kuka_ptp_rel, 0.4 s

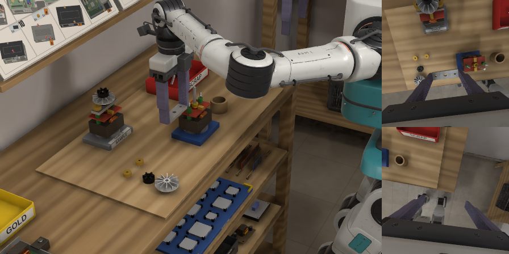R joints 107 43 -83 120 -70 100 -101, 355 -153 205, 0 0 -100, 0 -100 0, 128. L joints 103 59 -97 93 97 -94 31, 483 346 142, 0 0 -100, -4 -100 0, 81. Torso joints 362. Base. Camera -198 1517 955, 40 -74 -54, -89 -46 -3

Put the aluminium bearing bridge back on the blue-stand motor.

L: PTP_REL {A1 4.32, A2 -9.30, A3 1.41, A4 0.36, A5 4.89, A6 -3.02, A7 10.08}
L: GRIP(70.7)
